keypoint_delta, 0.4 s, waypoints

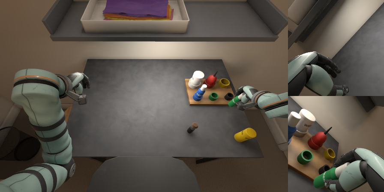R 417 508 296, 5 99 12, 23 -13 97, 21, tips 13 22 104, 17 56 105, 3 55 105. L -215 403 270, 0 100 7, -1 7 -100, 29, tips 13 -19 104, 18 -60 105, 3 -60 105. Base. Head 0 52. Camera 624, 0 85 52, 100 0 0

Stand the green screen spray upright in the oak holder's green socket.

R459500510524494545520491514t502519493i500488496m501492497 L500500500500501495500500504t500500500i500501500m500500500 B501501500
